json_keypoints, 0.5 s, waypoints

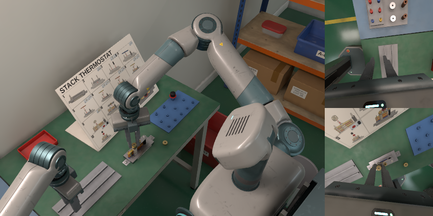R 493 19 72, 0 1 -100, -47 -88 0, 19. L 424 326 117, -1 0 -100, 99 15 -1, 33. Base. Camera -79 407 1026, 49 -46 -74, -69 -72 -1
{"right": {"points": [493.5, 18.5, 192.1, 502.2, 36.3, 72.2, 483.9, 2.0, 72.1]}, "left": {"points": [424.5, 325.7, 237.4, 449.7, 329.7, 117.2, 397.5, 321.5, 117.6]}, "base": [0.0, 0.0, 0.000]}

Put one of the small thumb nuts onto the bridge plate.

{"right": {"points": [493.5, 18.9, 191.3, 509.7, 40.2, 71.3, 475.8, -1.6, 71.4]}, "left": {"points": [424.0, 324.6, 237.1, 449.5, 329.7, 117.0, 397.3, 321.5, 117.2]}, "base": [-0.2, -0.5, 0.000]}
